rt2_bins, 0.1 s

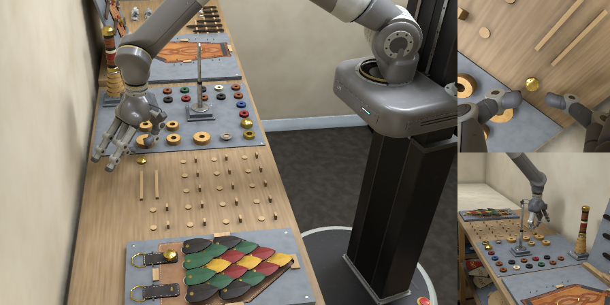R 677 -194 47, 5 3 -100, 89 45 5, 32, tips 0 -29 158, 30 124 157, 0 27 160, -30 125 157. Base. Camera 864 953 861, -30 -75 -59, -93 36 2

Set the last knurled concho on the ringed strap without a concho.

0 128 128 128 128 128 128 202 128 128 128 128 128 128 128 128 128 128 128 128 128 128 128
